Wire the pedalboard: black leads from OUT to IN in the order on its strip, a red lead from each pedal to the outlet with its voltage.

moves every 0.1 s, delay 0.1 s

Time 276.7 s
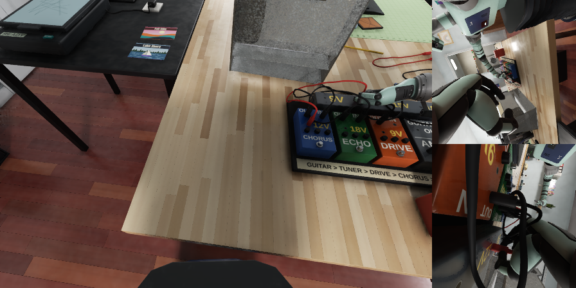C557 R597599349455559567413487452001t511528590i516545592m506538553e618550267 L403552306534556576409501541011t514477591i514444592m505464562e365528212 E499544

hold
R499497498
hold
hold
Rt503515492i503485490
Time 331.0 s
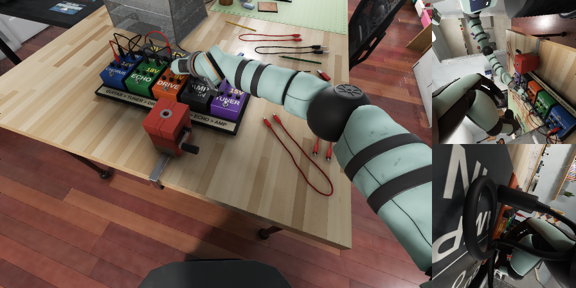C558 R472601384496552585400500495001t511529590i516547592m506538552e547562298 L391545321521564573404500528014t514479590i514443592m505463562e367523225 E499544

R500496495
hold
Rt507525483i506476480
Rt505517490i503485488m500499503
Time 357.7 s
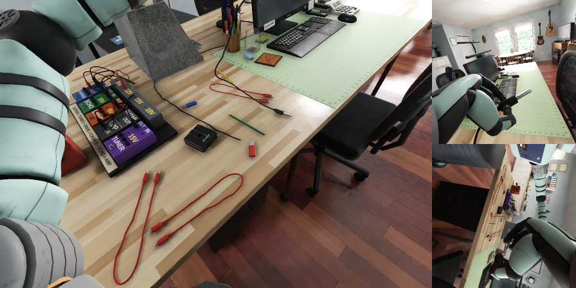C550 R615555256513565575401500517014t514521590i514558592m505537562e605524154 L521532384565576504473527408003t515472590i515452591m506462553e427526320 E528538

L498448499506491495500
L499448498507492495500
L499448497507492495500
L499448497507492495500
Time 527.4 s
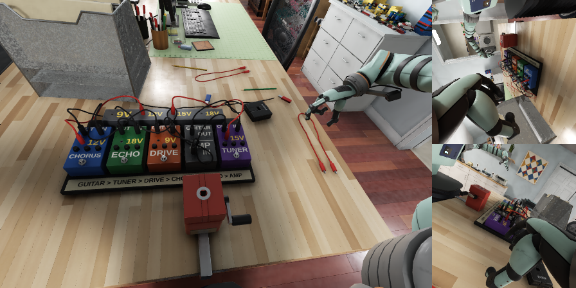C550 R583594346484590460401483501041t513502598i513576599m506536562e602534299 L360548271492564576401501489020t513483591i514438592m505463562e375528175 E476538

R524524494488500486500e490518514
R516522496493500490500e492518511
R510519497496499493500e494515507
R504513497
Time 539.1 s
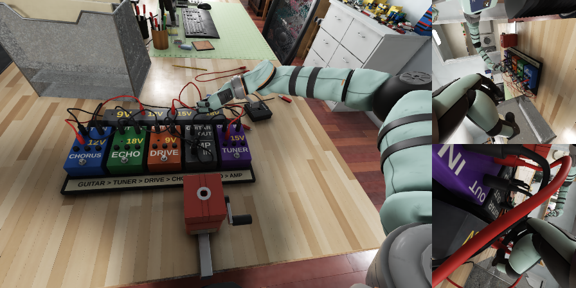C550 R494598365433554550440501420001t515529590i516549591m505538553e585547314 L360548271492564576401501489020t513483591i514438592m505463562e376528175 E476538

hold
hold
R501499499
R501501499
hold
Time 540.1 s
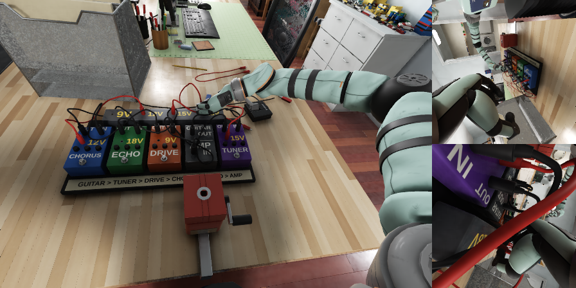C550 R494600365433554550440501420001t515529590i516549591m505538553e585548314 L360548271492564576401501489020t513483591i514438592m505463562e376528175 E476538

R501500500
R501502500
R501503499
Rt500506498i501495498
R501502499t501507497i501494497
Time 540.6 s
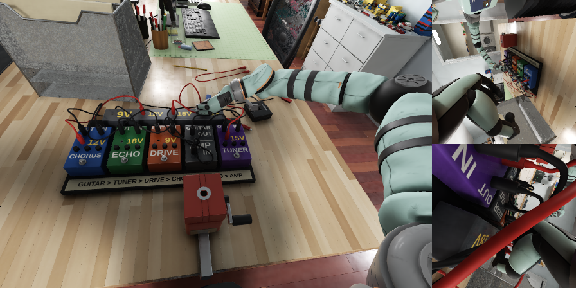C550 R494601365433554551440501420001t515529590i516549591m505538553e584549314 L360548271492564576401501489020t513483591i514438592m505463562e376528175 E476538

Rt501508497i501493497
Rt501509496i501492496
Ri502491496
Rt502513493i502488493
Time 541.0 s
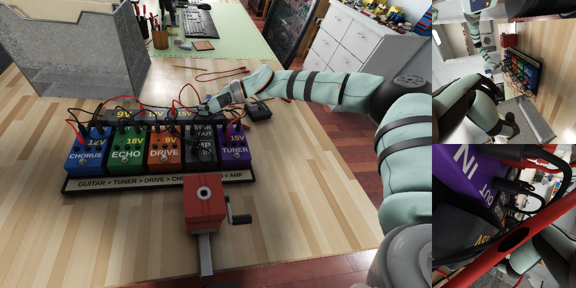C550 R494601365433554550440501420001t514530590i515549591m505538553e584549315 L360548271492564576401501489020t513483591i514438592m505463562e376528175 E476538

R502501499t504520487i504481487m500500501
R503503500501500500500t505524482i503477481
R503505501t505524482
R503506501t506524482i505476481m500500499
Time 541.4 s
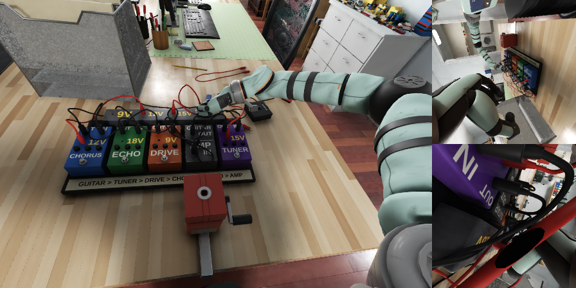C550 R494601365433554551440501420000t512531590i516549591m505538553e585549315 L360548271492564576401501489020t513483591i514438592m505463562e376528175 E476538

R504507501
R504508501
R504508501
R504508502
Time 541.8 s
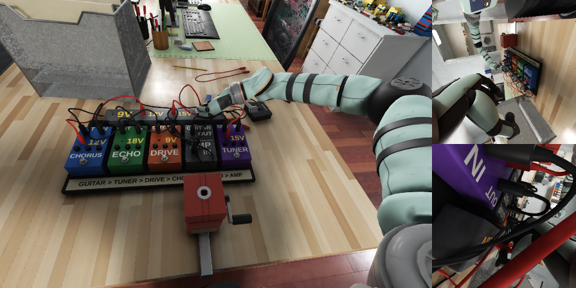C550 R494602365433554551440501420000t511532589i515549592m505538553e584550315 L360548272492564576401501489020t513483591i514438592m505463562e376528176 E476538

R503508502
hold
R502508502
hold
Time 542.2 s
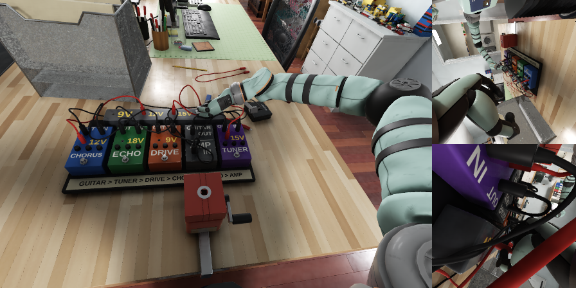C550 R494603366433554551440501420000t511532589i515550592m505538553e584551316 L360548272492564576401501489020t513483591i514438592m505463562e376528176 E476538

hold
R504508502
R505508501
R506508501
R507508501
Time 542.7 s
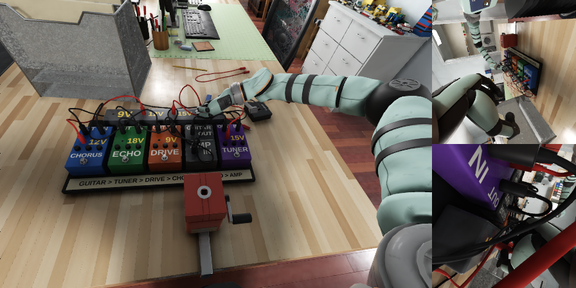C550 R494603366433554551440501420000t510532589i515550592m505538553e584551316 L360549272492564576401501489020t513483591i514438592m505463562e376528176 E476538

hold
hold
hold
R503504500
R501502498
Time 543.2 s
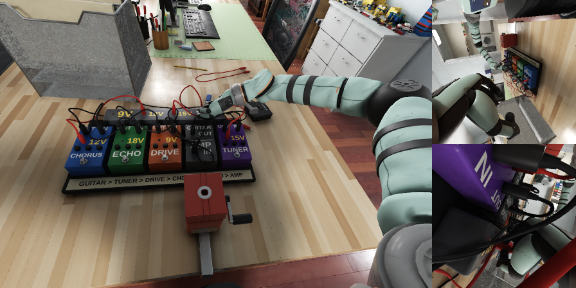C550 R495604365432554551440501420000t510533589i515550592m505538553e585551315 L360548272492564576401501489020t513483591i514438592m505463562e376528176 E476538

R500500498
R501498499e498496501
R501497499
R501496499t508524482i507475479
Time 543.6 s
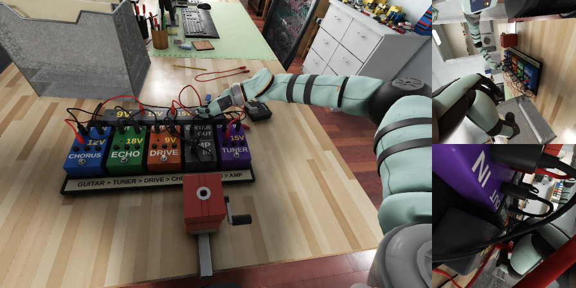C550 R494603364433554551440501420000t511532589i515549592m505538553e584550314 L360548271492564576401501489020t513483591i514438592m505463562e376528175 E476538

hold
hold
Ri506475480
Rt505518488i504481486m500500502
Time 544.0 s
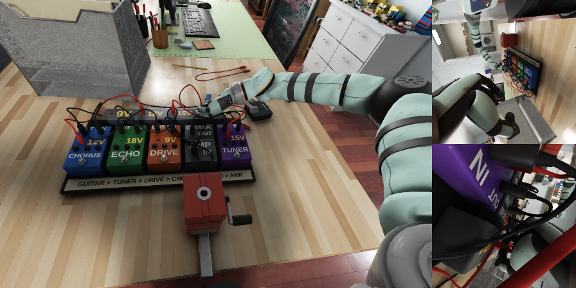C550 R494602364433554551440501420000t512532590i515549592m505538553e585549314 L360548271492564576401501489020t513483591i514438592m505463562e376528174 E476538

Rt503504497i501495495m500500505
Rt502493500i499506499m500499509
Rt501491501i499508500
Rt501490501i499508500
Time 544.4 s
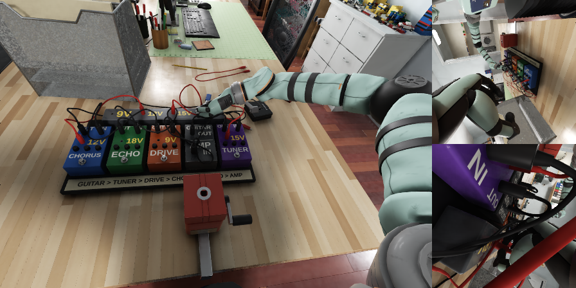C550 R494602364433554551440501420006t514526590i515553591m505536560e585549314 L360548271492564576401501489020t513483591i514438592m505463562e376528175 E476538

Rt500495500i499506500m500500502
Rt500499500
R501499498
R503497497
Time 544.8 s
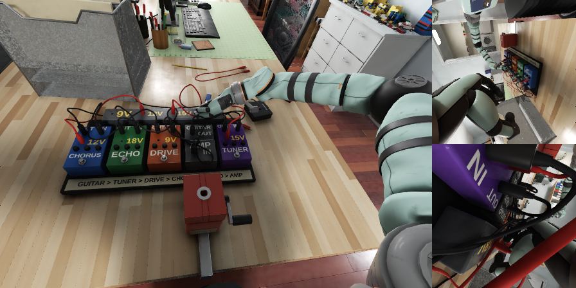C550 R494602364433554551440501420013t514522590i514559591m505536562e585549314 L360548271492564576401501489020t513483591i514438592m505463562e376528175 E476538

R505493496i500499500
R507487494i500499501
R508481493i500498501
R507474494
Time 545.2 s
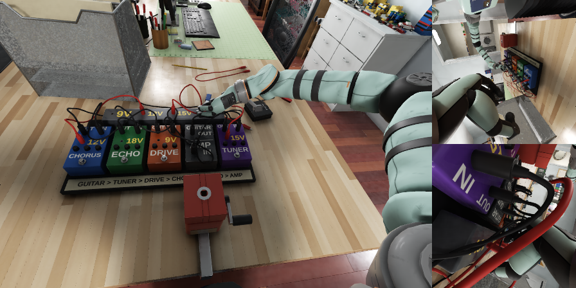C550 R497598362433554551440501420013t514522590i514558592m505536562e587547313 L360548271492564576401501489020t513483591i514438592m505463562e376528175 E476538

R506468495i500498500
R507464495
R509464494
R513468490
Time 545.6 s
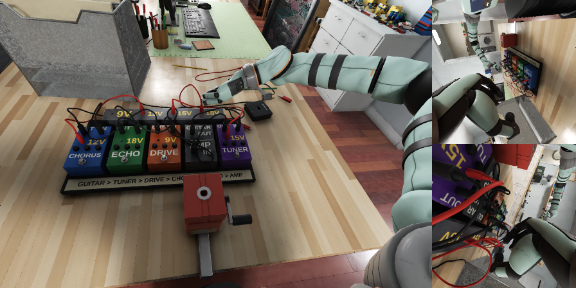C550 R499585360433554551440502420011t514522590i514557592m505536562e591540309 L360548271492564576401501489020t513483591i514438592m505463562e376528175 E476538

R517473487
R515481489
R511488492
R506494496
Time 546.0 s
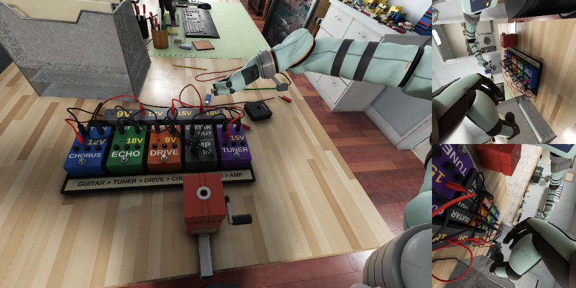C550 R506574355433554551440502420011t514522590i514556592m505536562e599533303 L360548271492564576401501489020t513483591i514438592m505463562e376528175 E476538

hold
hold
hold
R504495499499501499500
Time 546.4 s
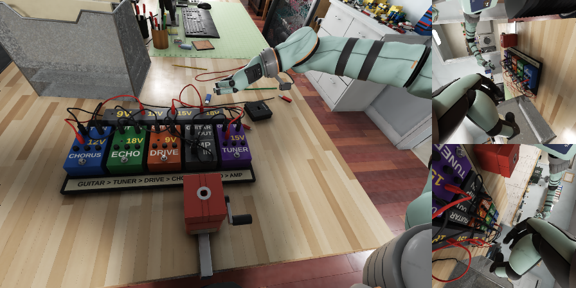C550 R506574355433554551440501420011t514522590i514556592m505536562e599533302 L360548271492564576401501489020t513483591i514438592m505463562e376528175 E476538

R510490500497501497500t500501500
R517486502494502494500
R524487505492502491500
R531493506490503489500
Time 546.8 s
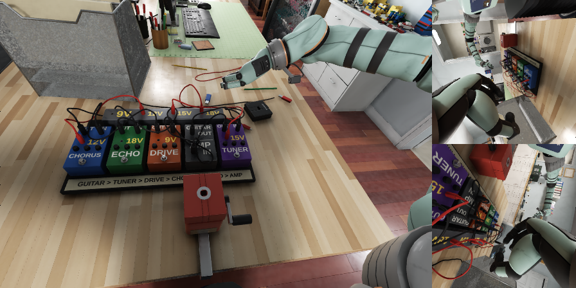C550 R512570356438561549439500421011t514523590i514556592m505536562e600531301 L360548271492564576401501489020t513483591i514438592m505463562e376528175 E476538

R536502507489504487500
R535515507489503487500
R532528507490503487500e493500506
R528537506491503489500
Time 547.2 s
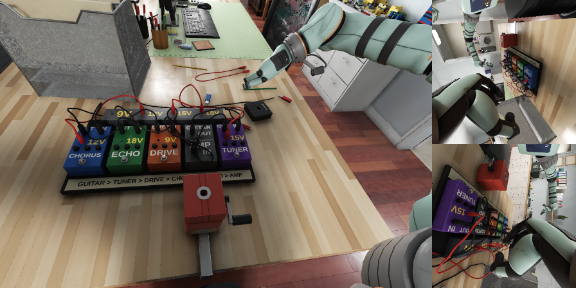C550 R527575359453579540435499424011t514523590i514556592m505536562e600530300 L360548271492564576401501489020t513483591i514438592m505463562e376528175 E476538

R524541504492502491500
R519542503494502492500
R515540502496502494500
R510535501497501496500
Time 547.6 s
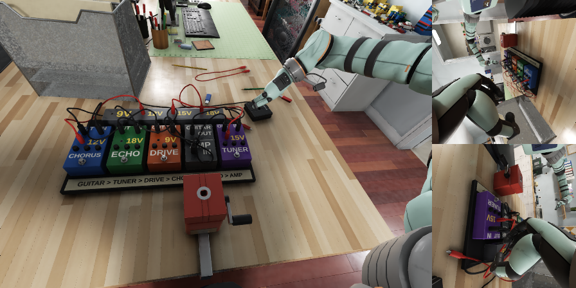C550 R537594361465588532432500426011t514523590i514556592m505536562e598533303 L360548271492564576401501489020t513483591i514438592m505463562e376528175 E476538

R506527500498501497500
R503518499
R501509499
R500503499
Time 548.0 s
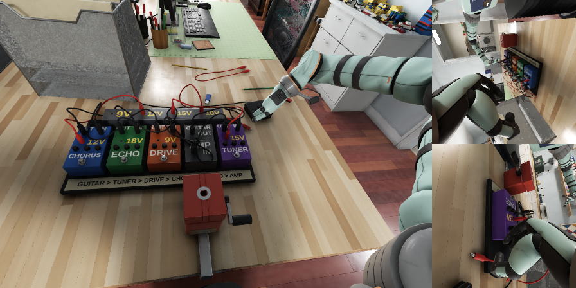C550 R540605361469590529431500427011t514523590i514556592m505536562e596537306 L360548271492564576401501489020t513483591i514438592m505463562e376528175 E476538

hold
hold
hold
R500500500501496500500t500499500i500500499
R499502501501492499500
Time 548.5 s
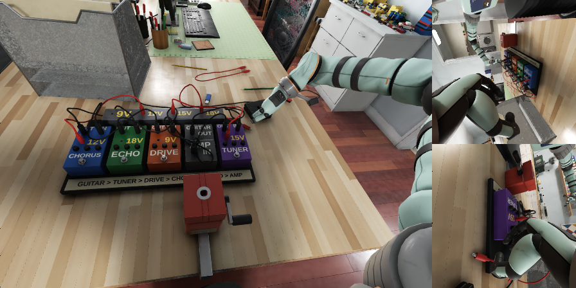C550 R540606361468590529432500427011t514523590i514556592m505536562e595538307 L360548271492564576401501489020t513483591i514438592m505463562e376528175 E476538

R498505502501487499500
R497507503502482498500
R496509503502480498500
R495509503502479498500
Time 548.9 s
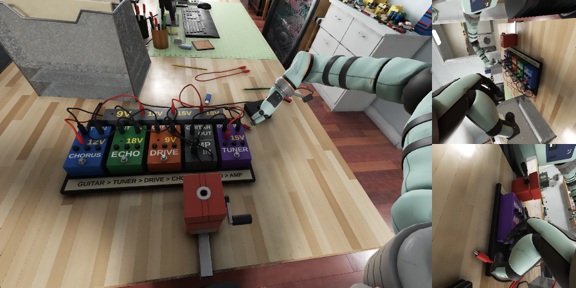C550 R538609362465590525447503415011t514522591i514556591m505536562e590541311 L360548271492564576401501489020t513483591i514438592m505463562e376528175 E476538

R496509504502478497500
R496509504503478497500
R496509503503479498500
R496509503502482498500
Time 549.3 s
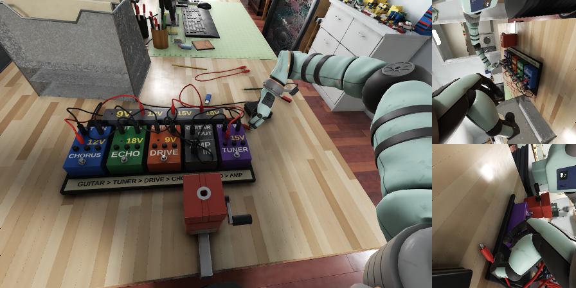C550 R536614364461591514482507402011t514522591i514556591m505536562e575546318 L360548271492564576401501489020t513483591i514438592m505463562e376528175 E476538

R496509502501488498500
R496510501501493499500
R496510500501496500500
R497510499
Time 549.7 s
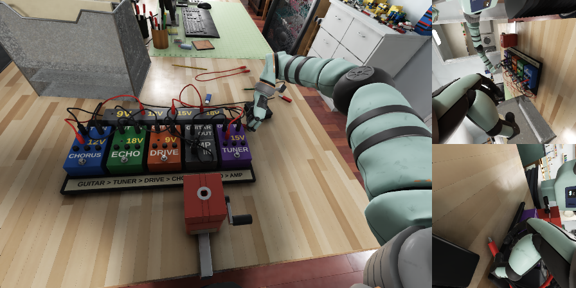C550 R534618365460591509498509400011t514522591i514556591m505536562e568550320 L360548271492564576401501489020t513483591i514438592m505463562e376528174 E476538

R498507499
R499503499t500503500i500498500
R500501499t500505500i500496500
Ri500496500
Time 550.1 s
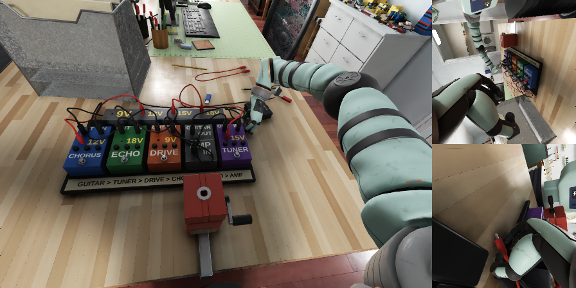C550 R533622366460591508499509400011t514523591i514556591m505536562e566552320 L360548271492564576401501489020t513483591i514438592m505463562e376528174 E476538

Ri500495500
Ri500495500
Rt500501500
Rt500499499i500499499
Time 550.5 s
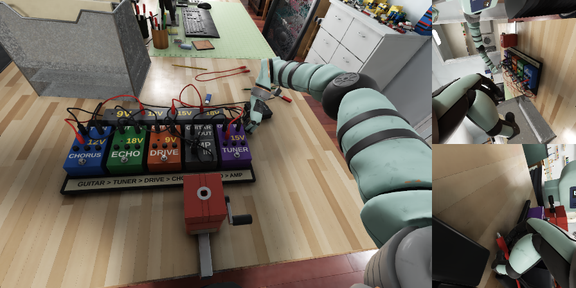C550 R533622366460591509499509400004t514527591i515551592m505536562e566553320 L360548271492564576401501489020t513483591i514438592m505463562e376528175 E476538

Rt501504497i501496497m500500498
Rt501508495i501492495m500500497
Rt501509496
Rt501509497i501492497m500500497
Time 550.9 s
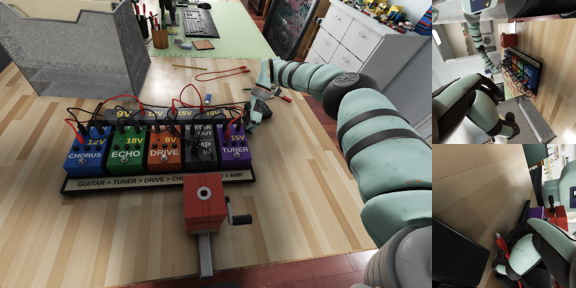C550 R533622366460591509499509400002t515528589i515549590m505536561e566553320 L360548271492564576401501489020t513483591i514438592m505463562e376528174 E476538

hold
Rt501509497i501492497m500500497
Ri502491496
Rt502510496m500500497
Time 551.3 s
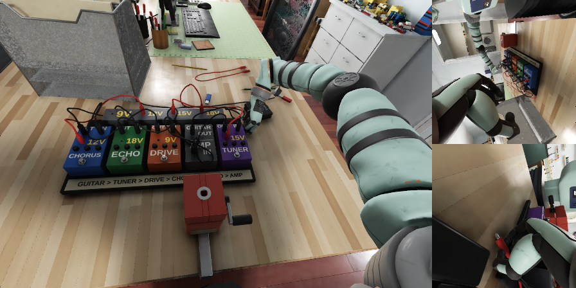C550 R533622366460591509499509400001t514529590i515548591m505537557e566553320 L360548271492564576401501489020t513483591i514438592m505463562e376528174 E476538

hold
hold
Ri501490495m500501498
hold
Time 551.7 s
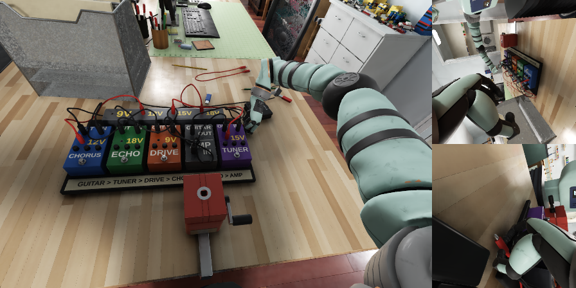C550 R533622366460591509499509400001t514529590i517548591m505537555e566553320 L360548271492564576401501489020t513483591i514438592m505463562e376528174 E476538

hold
R501499498
R501499498
Rt504510495i495492495
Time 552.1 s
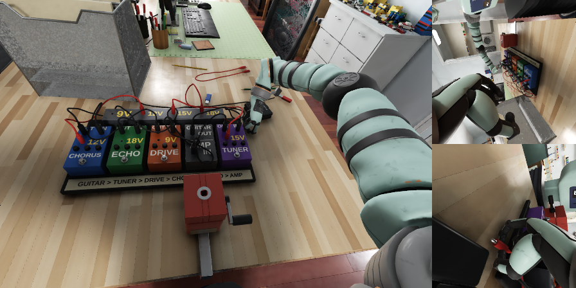C550 R533622366460591509499509400000t513529590i522546591m505538553e566553320 L360548271492564576401501489020t513483591i514438592m505463562e376528175 E476538

R501498498
R503496498
R506494499500502500500
R508493498499505499500
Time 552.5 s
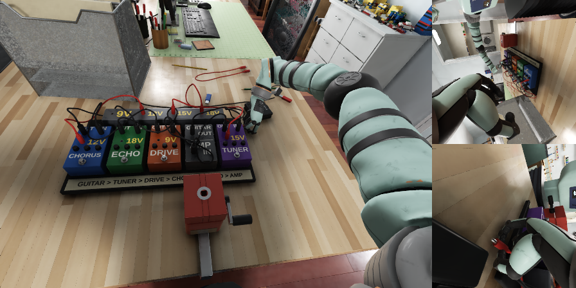C550 R534621366461591509499509400000t514529590i522546591m505538553e567552320 L360548271492564576401501489020t513483591i514438592m505463562e376528174 E476538

R509493496498508499500t505510495i495491494
R510495494496513498500
R510497492495517498500e515495496
R510498492495518498500
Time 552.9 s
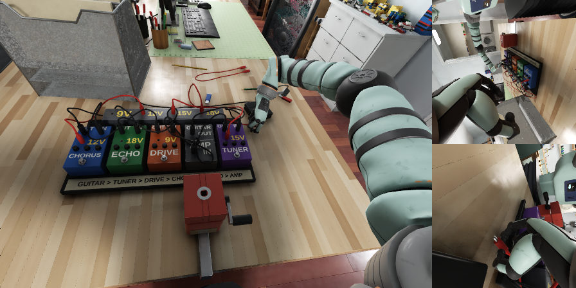C550 R537620365464593510486506401001t515529590i519547591m505538553e572550319 L360548271492564576401501489020t513483591i514438592m505463562e376528174 E476538

R509498493495518498500t503510495i499491495
R509498493495518498500
R509498492495518498500
R508498492495518498500t502511495i501492496
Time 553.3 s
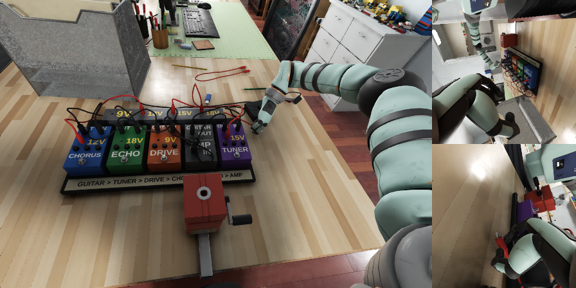C550 R541619362470595513459499409001t517529590i516547591m505538553e580547316 L360548271492564576401501489020t513483591i514438592m505463562e376528175 E476538

R508499492495518498500
R506499491495518498500
R505499490495518498500
R504499490495518498500
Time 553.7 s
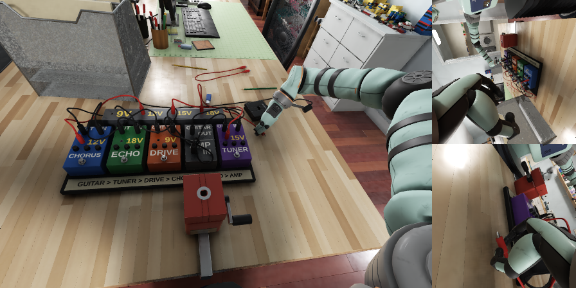C550 R544620359477597513436495424001t518529590i515547591m505538553e588545312 L360548271492564576401501489020t513483591i514438592m505463562e376528175 E476538

R503500489494518498500
R503500489494518498500
R504500489495518497500
R504500489495518497500
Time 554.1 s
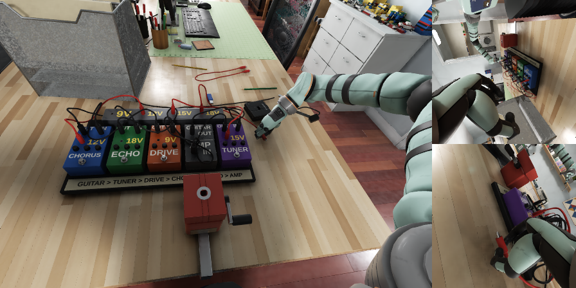C550 R546620354485598509415492448001t518529590i515547591m505538553e597542306 L360548271492564576401501489020t513483591i514438592m505463562e376528175 E476538

R503500489495519498500
R503500489495519498500
R503499489495518498500
R503499489495518498500t500510495
